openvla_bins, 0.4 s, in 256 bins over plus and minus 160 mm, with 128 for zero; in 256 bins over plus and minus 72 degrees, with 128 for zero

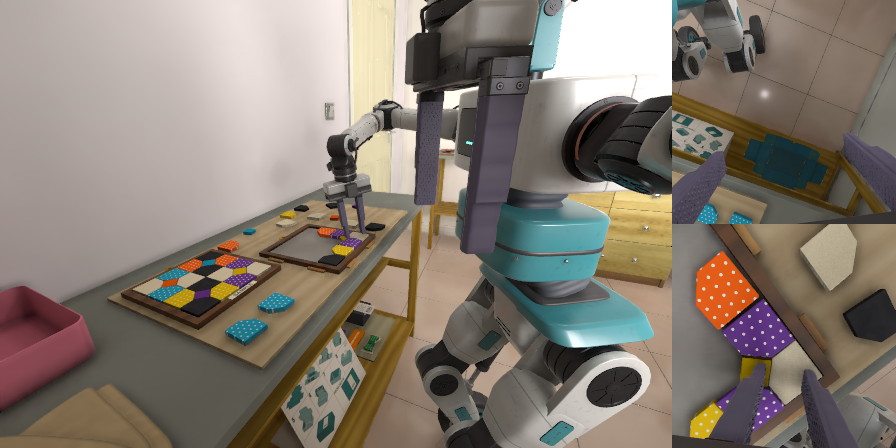R 57 23 913, 17 91 38, 94 -27 21, 39. L 113 -12 309, 3 94 35, 3 34 -94, 128. Base. Camera 1180, -4 -94 -34

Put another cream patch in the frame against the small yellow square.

123 120 124 127 127 131 78 128 128 128 128 128 128 255 128 128 128
